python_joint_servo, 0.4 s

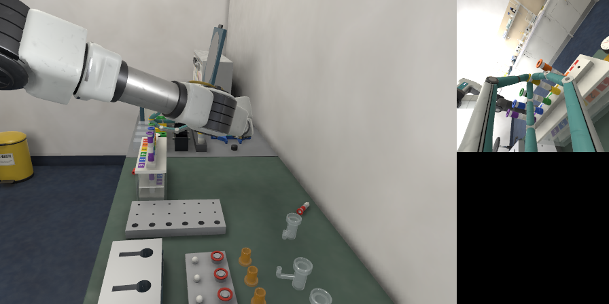R joints 44 62 -59 45 -25 106 -118, 496 -391 217, 0 98 -19, 2 -19 -98, 9, tips 0 -14 199, 9 -2 197, -10 -3 197. Torso joints 401. Base. Camera -460 -444 541, 89 -19 -40, -18 -98 8
arm.servo_j([0.769, 1.091, -1.025, 0.785, -0.442, 1.846, -2.060])
arm.gripper.move(0.009)
arm.move_thumb(0.000, -0.014, 0.199)
arm.move_index(0.009, -0.002, 0.197)
arm.move_middle(-0.010, -0.003, 0.197)
torso.move(0.401)
base.move(0.000, 0.000, 0.000)

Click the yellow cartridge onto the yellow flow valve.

arm.servo_j([0.766, 1.074, -1.036, 0.753, -0.459, 1.849, -2.079])
arm.gripper.move(0.051)
arm.move_thumb(0.000, 0.024, 0.181)
arm.move_index(-0.031, -0.018, 0.174)
arm.move_middle(0.031, -0.018, 0.174)
